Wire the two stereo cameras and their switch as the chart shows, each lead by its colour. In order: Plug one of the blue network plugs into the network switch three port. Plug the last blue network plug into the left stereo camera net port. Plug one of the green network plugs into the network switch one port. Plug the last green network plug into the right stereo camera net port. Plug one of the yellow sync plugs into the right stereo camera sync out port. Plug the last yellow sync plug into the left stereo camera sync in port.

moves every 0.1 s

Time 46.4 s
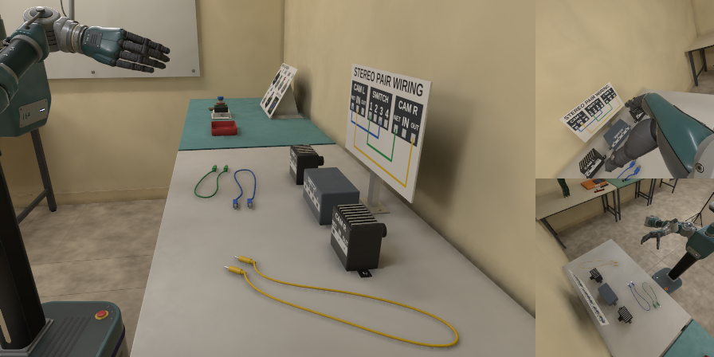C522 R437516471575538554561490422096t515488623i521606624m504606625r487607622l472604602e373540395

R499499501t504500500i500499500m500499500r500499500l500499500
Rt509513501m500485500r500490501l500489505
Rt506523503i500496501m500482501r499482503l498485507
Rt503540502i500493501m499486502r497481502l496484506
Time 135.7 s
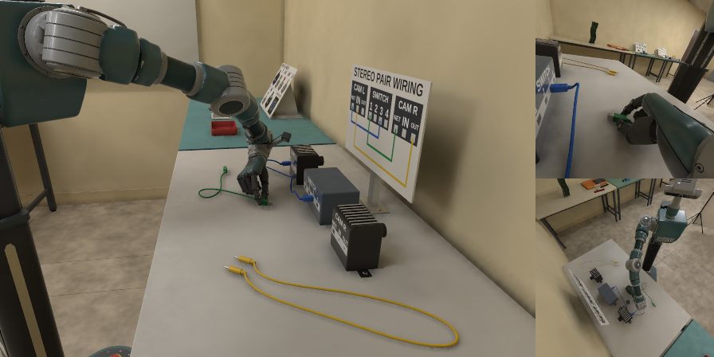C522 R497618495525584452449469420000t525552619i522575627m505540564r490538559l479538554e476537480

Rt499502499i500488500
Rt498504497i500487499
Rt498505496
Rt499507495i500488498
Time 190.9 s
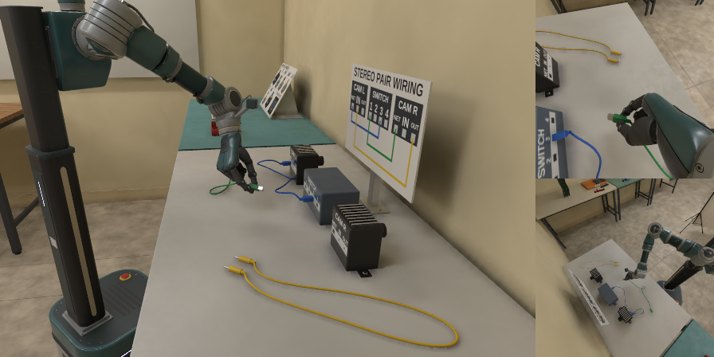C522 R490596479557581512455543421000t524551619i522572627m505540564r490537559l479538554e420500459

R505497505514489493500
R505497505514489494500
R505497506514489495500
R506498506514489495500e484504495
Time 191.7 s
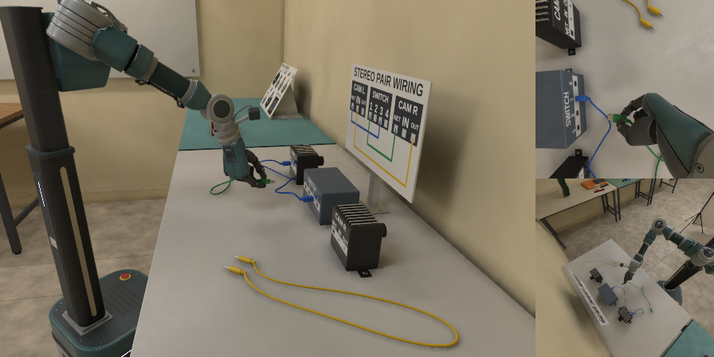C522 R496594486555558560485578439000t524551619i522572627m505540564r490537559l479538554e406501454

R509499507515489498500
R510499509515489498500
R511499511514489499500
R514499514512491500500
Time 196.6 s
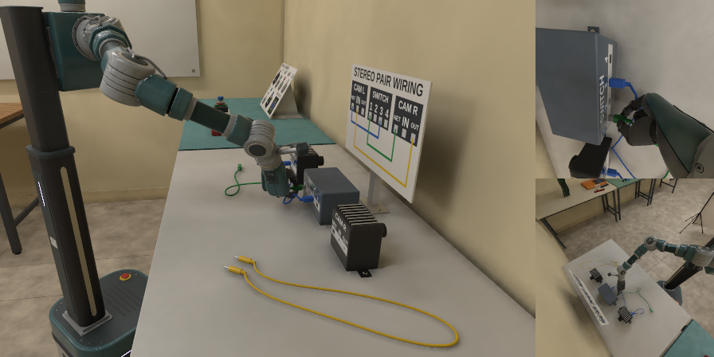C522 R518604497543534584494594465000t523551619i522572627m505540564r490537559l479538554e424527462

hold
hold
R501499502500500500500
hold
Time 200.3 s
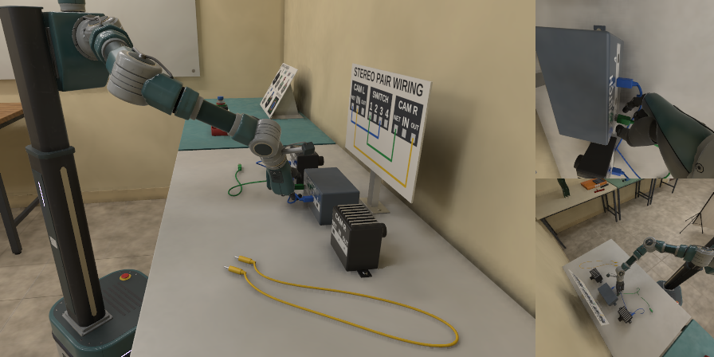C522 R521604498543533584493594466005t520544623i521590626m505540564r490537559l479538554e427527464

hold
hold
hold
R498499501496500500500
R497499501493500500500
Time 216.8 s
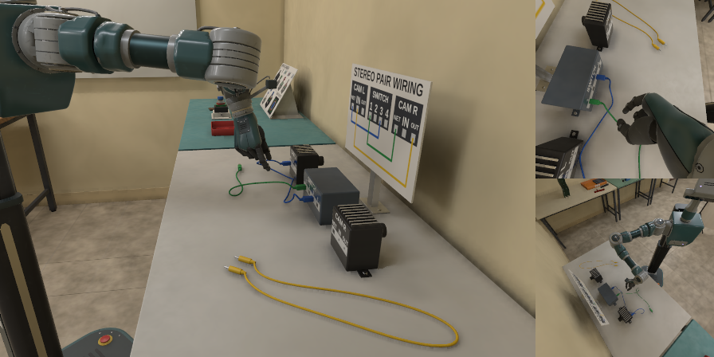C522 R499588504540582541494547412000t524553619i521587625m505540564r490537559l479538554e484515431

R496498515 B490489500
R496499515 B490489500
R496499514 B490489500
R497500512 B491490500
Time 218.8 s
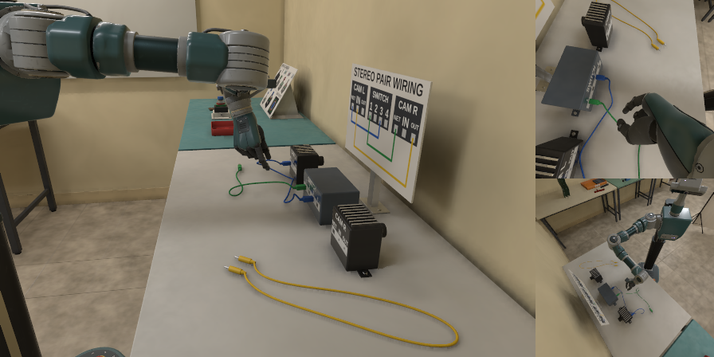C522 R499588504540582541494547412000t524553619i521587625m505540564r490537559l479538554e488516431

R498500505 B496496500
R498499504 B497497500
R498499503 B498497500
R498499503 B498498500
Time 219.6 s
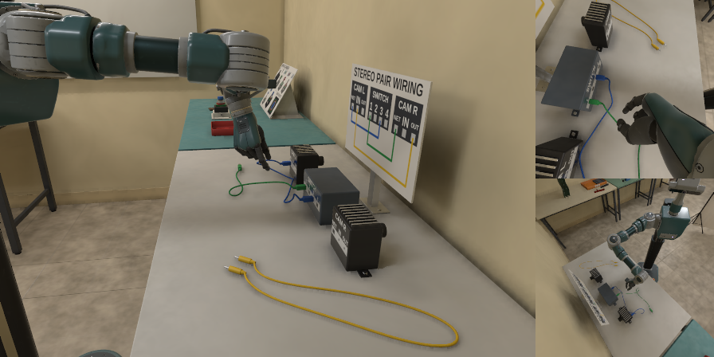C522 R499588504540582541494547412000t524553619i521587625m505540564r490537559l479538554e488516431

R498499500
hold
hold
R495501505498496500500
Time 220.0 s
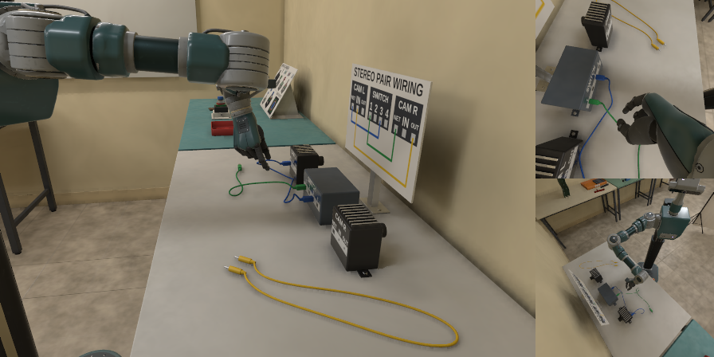C522 R499588504540581541494548412000t524553619i521587625m505540564r490537559l479538554e488516431

R491502512496492499500
R489503517494488498500
R488503519492485498500
R488503518491483498500
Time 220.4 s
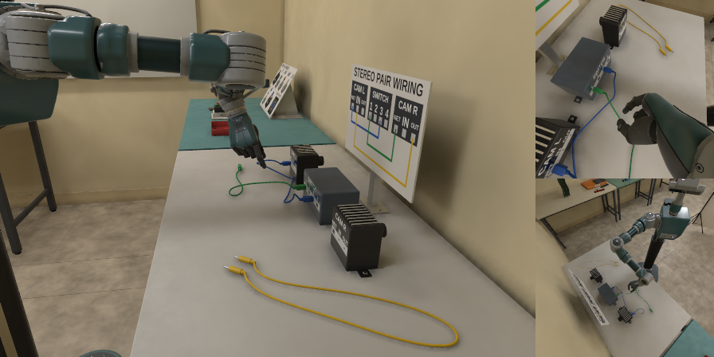C522 R495589510535584541510540409000t524553619i521587625m505540564r490537559l479538554e487517439

R488502517492482497500
R489501515492482496500
R490501515492483496500
R490501515492483496500
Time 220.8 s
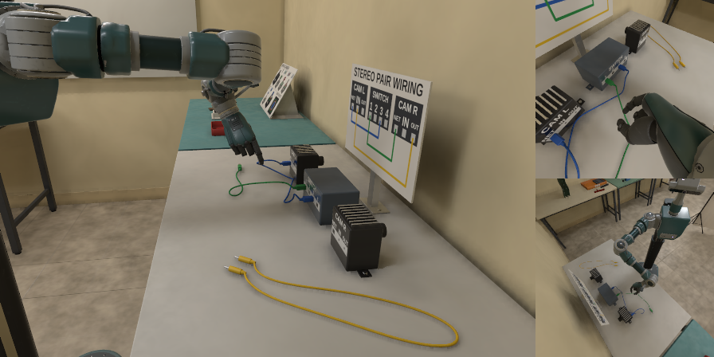C522 R491590517528588539535528411000t524553619i521587625m505540564r490537559l479538554e485516447

R490502514493483495500
R490501514493483494500
R490500513493483494500
R490500513494483494500
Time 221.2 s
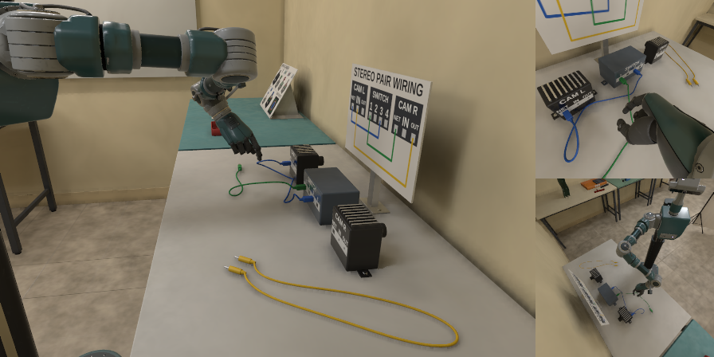C522 R486591523525590536561514422000t524553619i521587625m505540564r490537559l479538554e482515454

R491501513494482494500
R491501513495482493500
R490501513495483492500
R489501513496483492500
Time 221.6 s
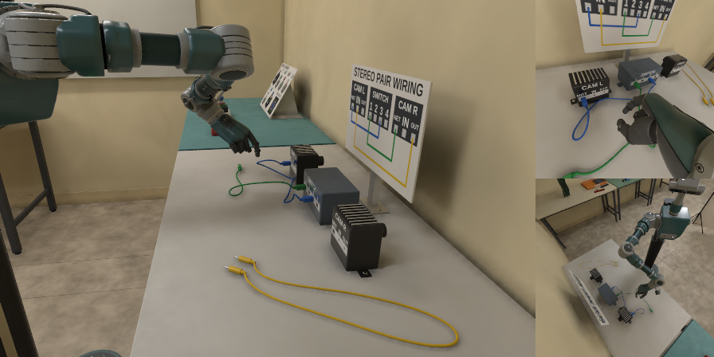C522 R483592529525590535579502439000t524553619i521587625m505540564r490537559l479538554e480514460

R489501514496483492500
R490502514496483492500
R490503514497483492500
R489504514498482491500
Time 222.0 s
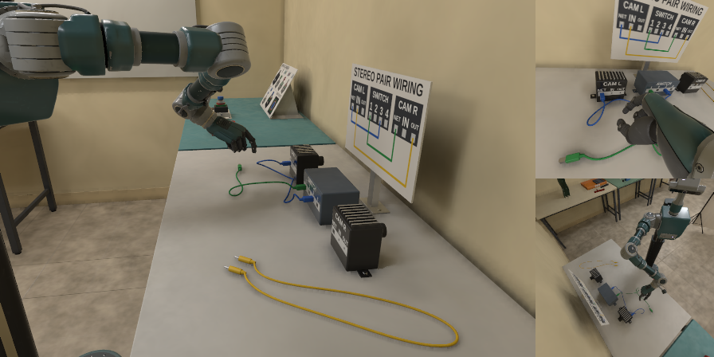C522 R479593535526589537592489461000t524553619i521587625m505540564r490537559l479538554e477513464

R489504514498482491500
R488506515499483491500
R488508516499483491500
R487512518499483492500
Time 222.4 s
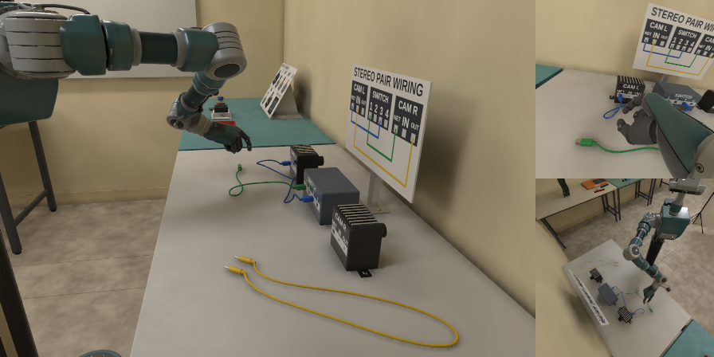C522 R475596541527587542596478483000t524553619i521587625m505540564r490537559l479538554e474514469

R488514518500485493500
R490516516501491495500
R494516513
R496511508
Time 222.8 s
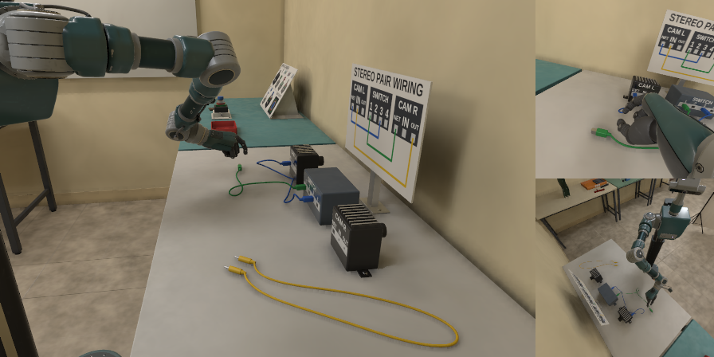C522 R472603549527585545596471497000t524553619i521587625m505540564r490537559l479538554e470518474

R498504503
R498500500
R499500500
hold
hold
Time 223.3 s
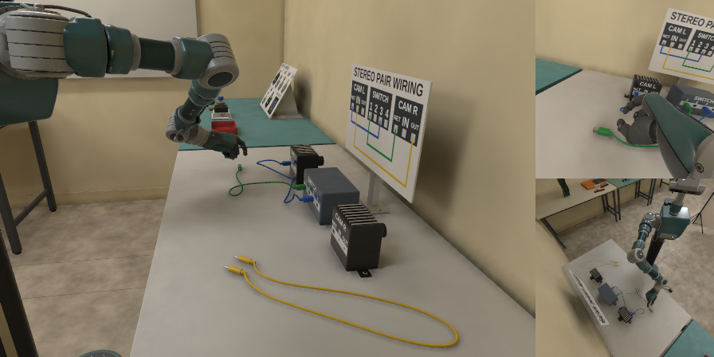C522 R472604549527585546596471497000t524553619i521587625m505540564r490537559l479538554e469520474

hold
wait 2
R498499498
hold
hold
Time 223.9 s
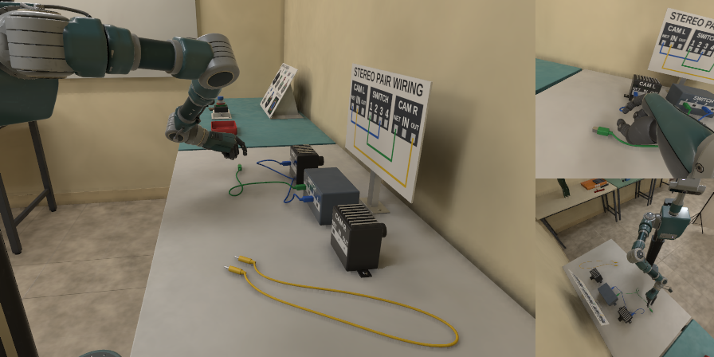C522 R471604549527585546596471497000t524553619i521587625m505540564r490537559l479538554e470519474

hold
R498508505
R497516511500499500500
R497521513
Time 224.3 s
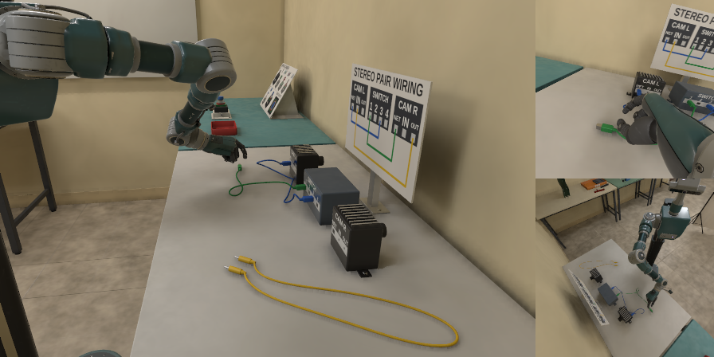C522 R471607551527585546596472497000t524553619i521587625m505540564r490537559l479538554e468522476

R497520512500499500500
R497517509
R497514507
R498511505
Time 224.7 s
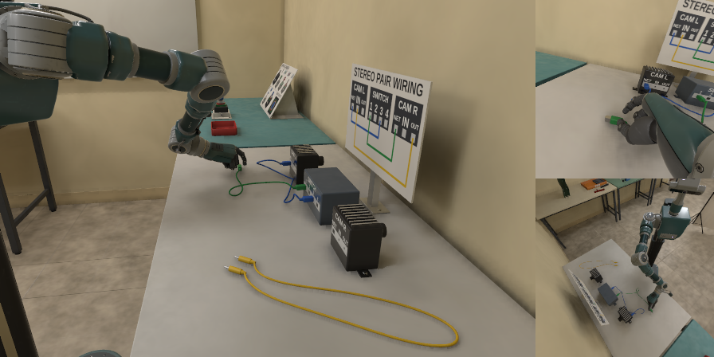C522 R470616555526585546596472498000t524553619i521587625m505540564r490537559l479538554e463528479

R498510503
R499506502
R499503501
hold
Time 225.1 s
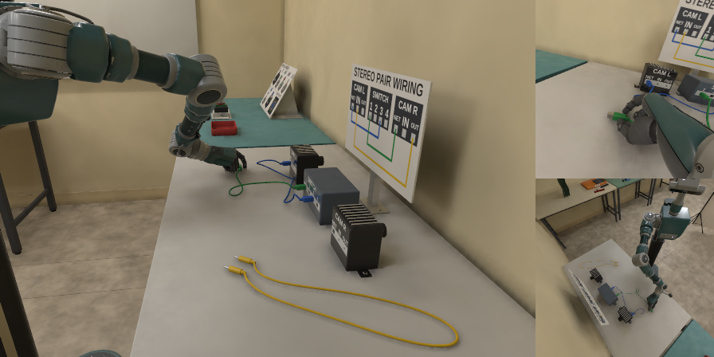C522 R470618556526585546596472498000t524553619i521587625m505540564r490537559l479538554e462531480

hold
hold
Ri501486500
Ri501489502
Ri501490501
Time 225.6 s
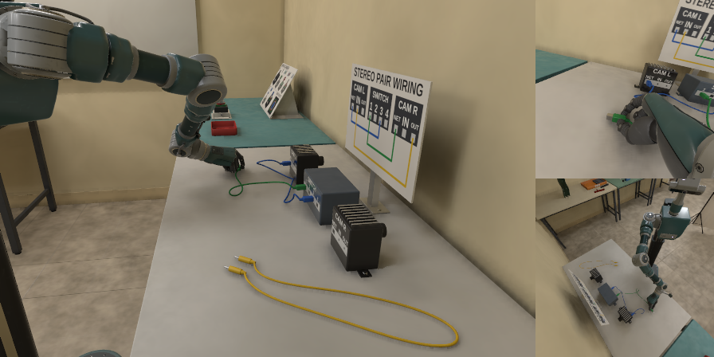C522 R470618556526585546596472498000t524553619i521578627m505540564r490537559l479538554e462531480

Ri500490500
Rt501501499i500488499
Rt501503498i500487499
Rt501505497i500487499
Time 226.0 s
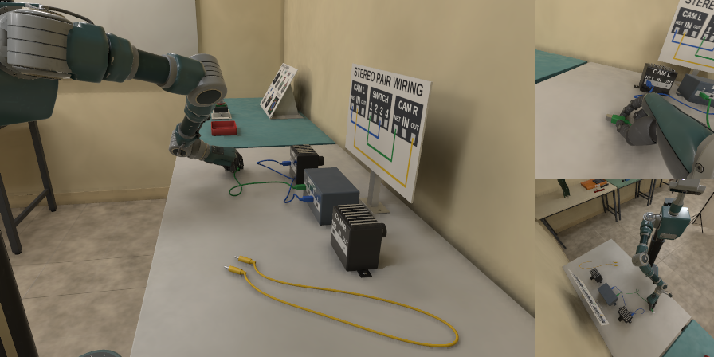C522 R470618556526585546596472498000t525551619i522573627m505540564r490537559l479538554e462531480

Rt500507495i499486498
Rt500510494
hold
hold
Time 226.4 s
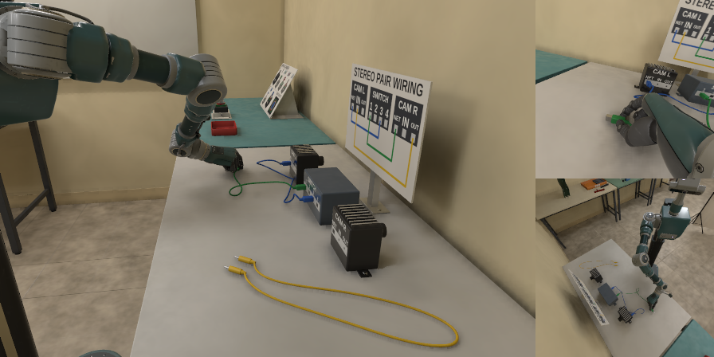C522 R471618556526585546596472498000t525551619i522572627m505540564r490537559l479538554e462531480

R499491499
R500481499
R504474498499502501500
R509472496499504504500
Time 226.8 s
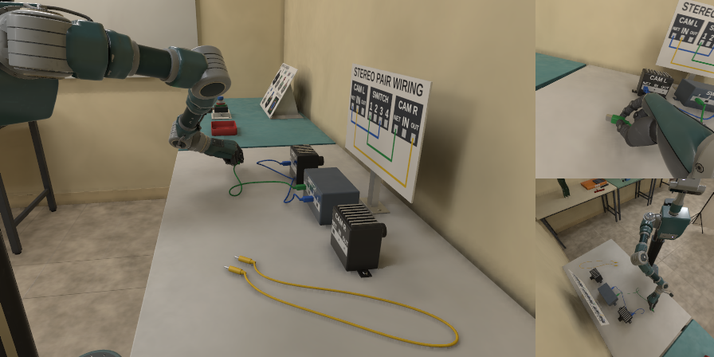C522 R471612556526585545596472497000t525551619i522572627m505540564r490537559l479538554e464526479

R517468490499507508500e518473487
R523465483499510510500
R524469472500512512500
R521476464500513514500
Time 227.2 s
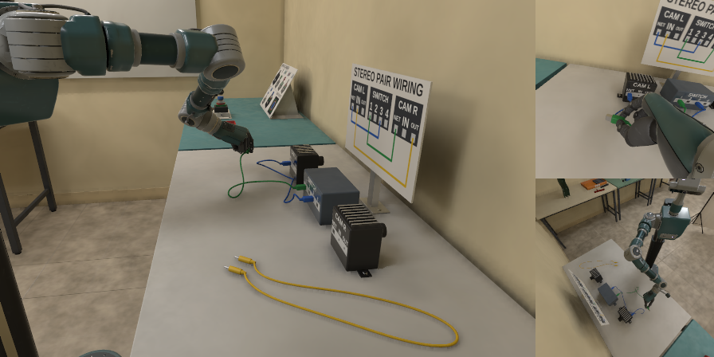C522 R481598546519589541598488482000t525551619i522572627m505540564r490537559l479538554e473515470

R517483460501513515500
R513487460501513514500
R510491460502513514500
R508493461502513514500
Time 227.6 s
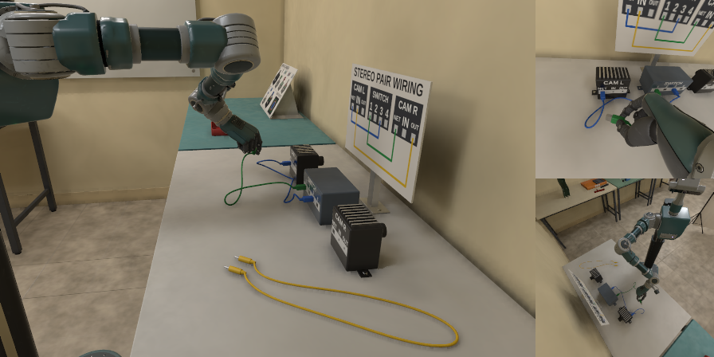C522 R486593530507591541593509463000t525551619i522572627m505540564r490537559l479538554e483509453

R508495462503513514500
R507496463504513514500
R505498463505513513500
R504499463505513513500
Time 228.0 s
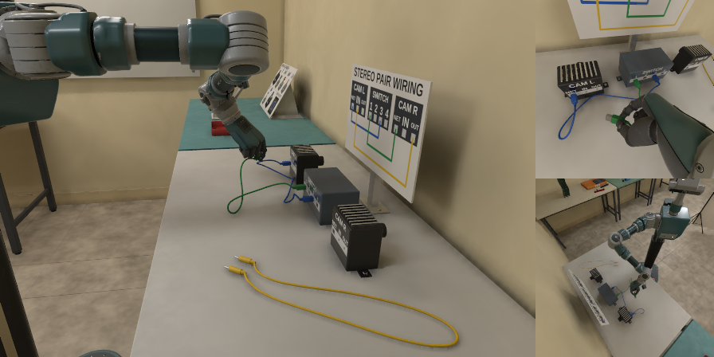C522 R489591516499589545582527449000t525551619i522572627m505540564r490537559l479538554e488509435

R503500463505513513500e505500457
R503500463506513513500e503499455
R502500463507513512500
R502501463508513512500
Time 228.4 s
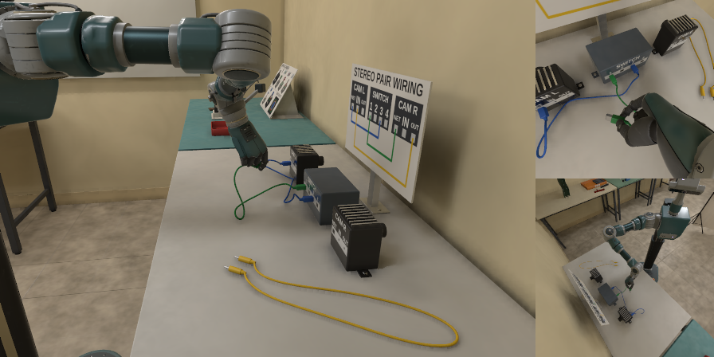C522 R490591499492583556562548438000t525551619i522572627m505540564r490537559l479538554e489509416

R502501464508513511500
R503501464509513511500
R502501463510513511500
R502501462510513510500
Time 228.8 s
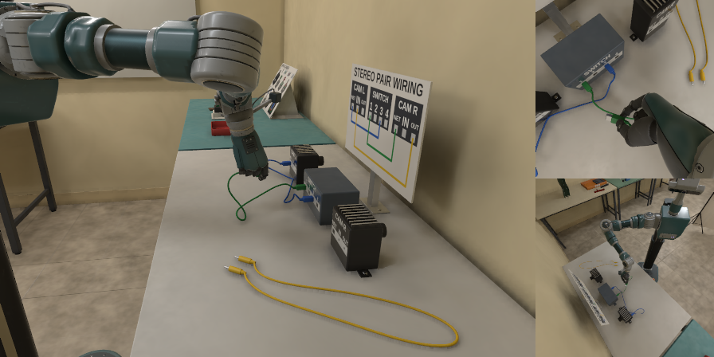C522 R491591484492573568540565435000t525551619i522572627m505540564r490537559l479538554e485511395

R502501462510513509500
R503501462511513509500
R504503461511513509500
R505504460512513508500
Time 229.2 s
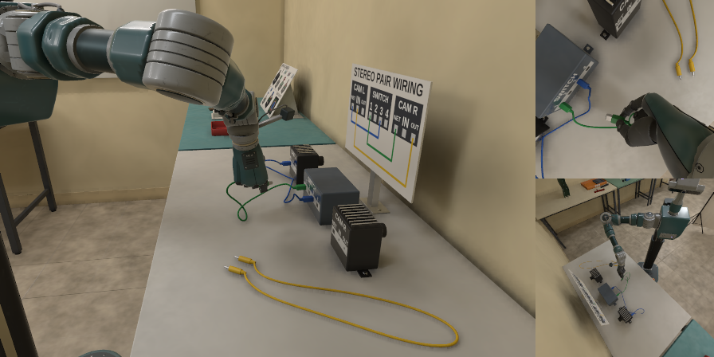C522 R493592470497562578521577440000t525551619i522572627m505540564r490537559l479538554e475511374

R509506460512513507500
R513508460512513507500
R517508459513513506500e469499470
R519507457513513505500e469501472
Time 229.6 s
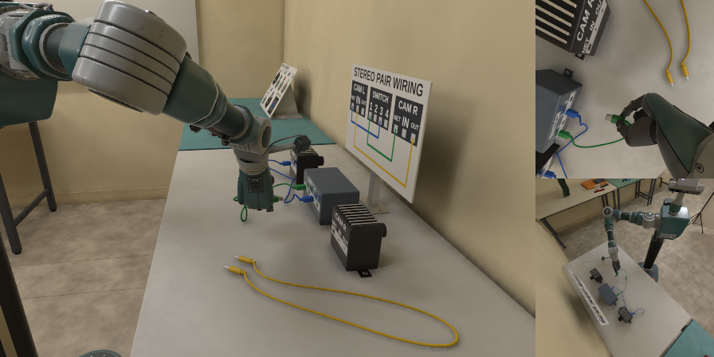C522 R500594452509545589500589455000t525551619i522572627m505540564r490537559l479538554e463510359

R520509454513513504500
R521512454512512503500
R521517460510510502500
R520518470507507502500
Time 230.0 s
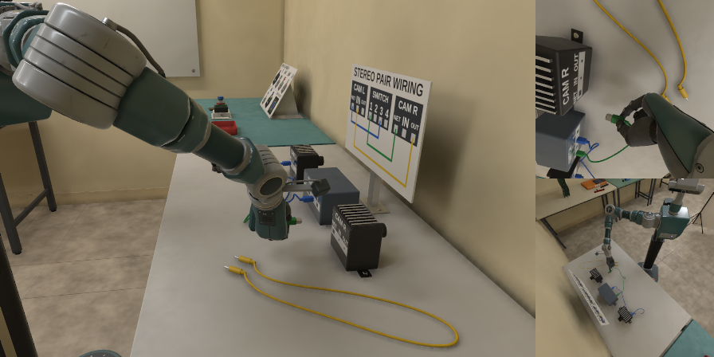C522 R510600434522531593490595471000t525551619i522572627m505540564r490537559l479538554e453511352

R518515482504504501500
R516510492e511502508
R510504498
R504501500
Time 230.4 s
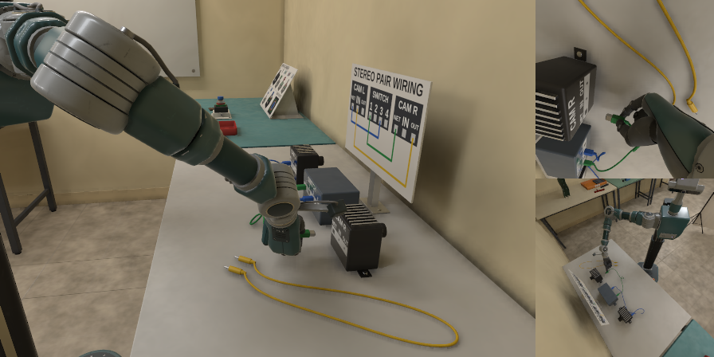C522 R516604430524529593488596474000t525551619i522572627m505540564r490537559l479538554e456513354

R500500501
Re503497502
hold
hold
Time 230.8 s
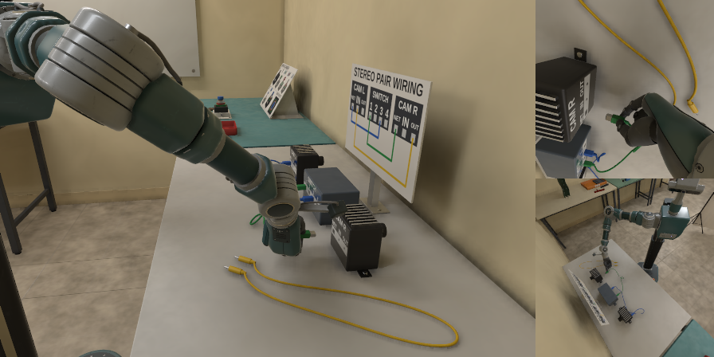C522 R516604430524529593488596473000t525551619i522572627m505540564r490537559l479538554e457512354

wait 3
R499498501
R499498502
hold
hold
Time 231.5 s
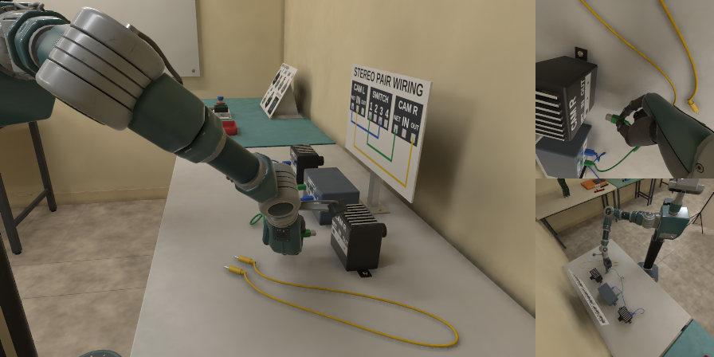C522 R516604431524529593488596473000t525551619i522572627m505540564r490537559l479538554e457512354

hold
R507499502496499498500
R515499504493498496500
R517499506493498496500
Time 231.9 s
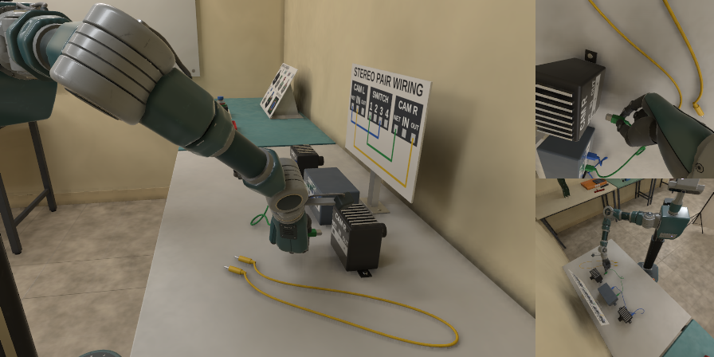C522 R520604431523534591492594467000t525551619i522572627m505540564r490537559l479538554e459511356

R515499505495499497500
R511498503
R508498502
R506498501
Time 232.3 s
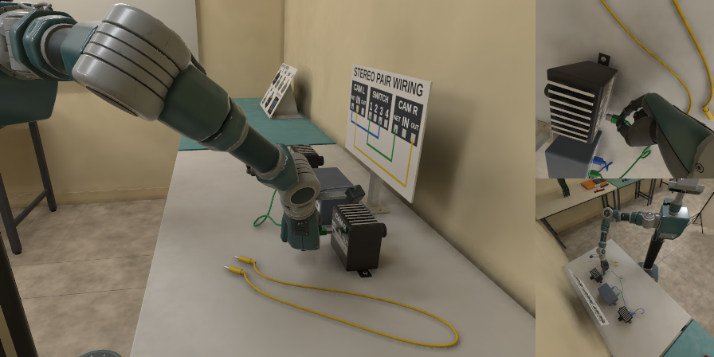C522 R525604432523536590494593464000t525551619i522572627m505540564r490537559l479538554e463511360

R504499501
R502499501
R501499501
Rt499504500
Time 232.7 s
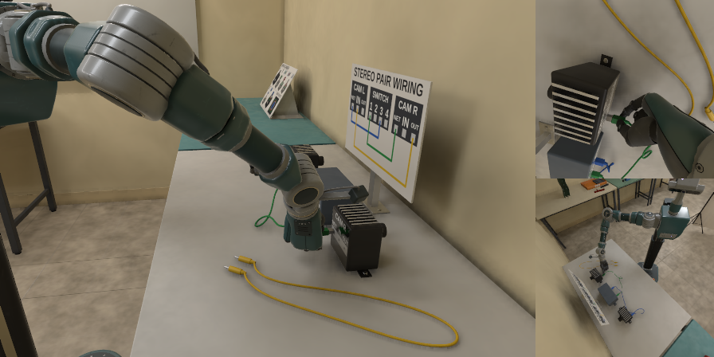C522 R527604432523536590494593464000t525551618i521572627m505540564r490537559l479538554e464511361

Rt498506499
Rt498509498
Rt499512496
Rt500513494
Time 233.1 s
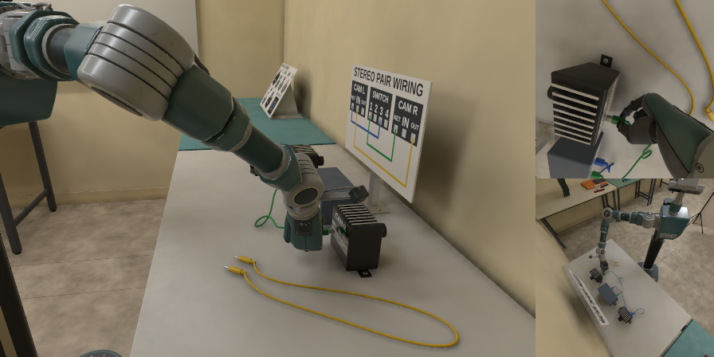C522 R527604432523536590494593464000t522551621i521572627m505540564r490537559l479538554e464511361

R500498502t500514492
hold
hold
hold
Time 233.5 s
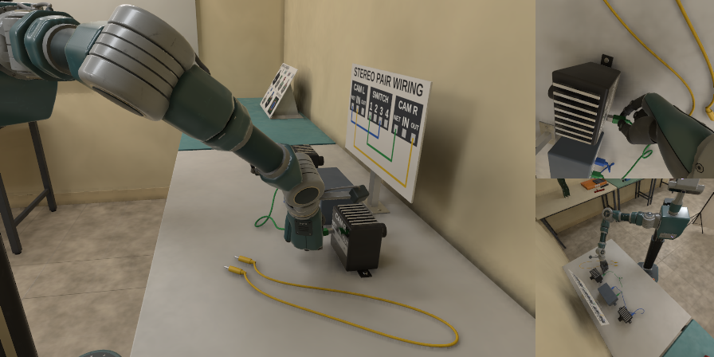C522 R527604433523536590494593464000t522553620i522574628m505540564r490537559l479538554e464511361

R497498500
R495498500
R495499499503502501500e500498499
R496499499507504503500
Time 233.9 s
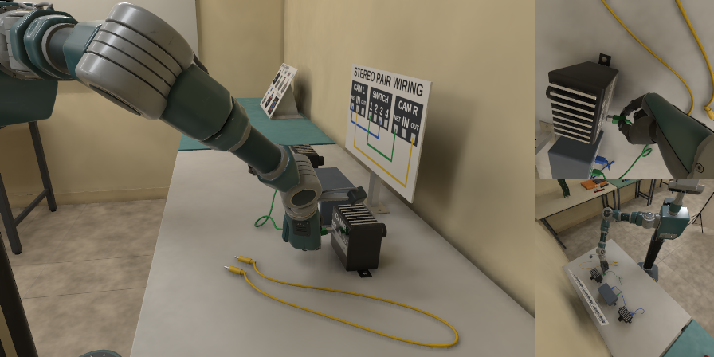C522 R526604433524535591493594466000t522553620i522574628m505540564r490537559l479538554e464511360

R496500498509504504500
R497499498509504504500e500500499
hold
R498499500502501501500
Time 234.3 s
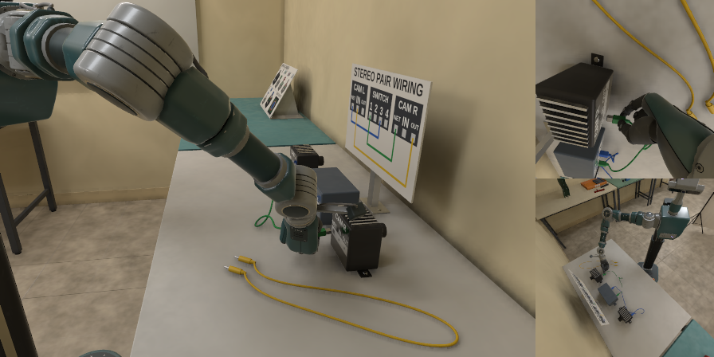C522 R526604432528526593487596477000t522553620i522574628m505540564r490537559l479538554e463511360

hold
hold
hold
R500499501
R501498501
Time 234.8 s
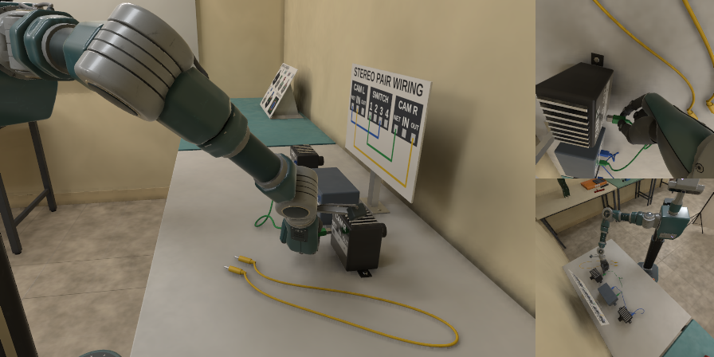C522 R526604432528525593486597478000t522553620i522574628m505540564r490537559l479538554e464511360

R501497500498501502500
R500497499497502503500
R501498500497502503500
R502498501
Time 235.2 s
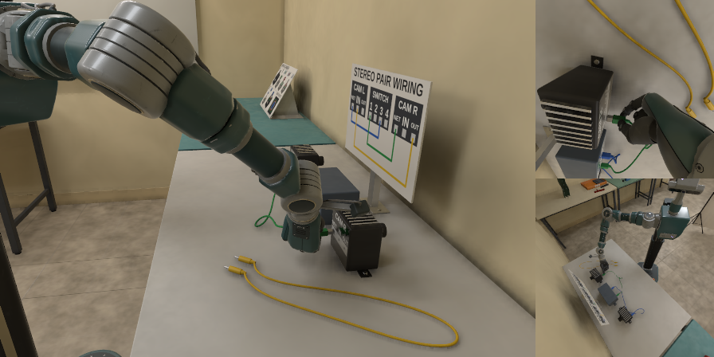C522 R527603432529530591482595475000t522553620i522574628m505540564r490537559l479538554e464510361

R502498501
R501499501
hold
hold
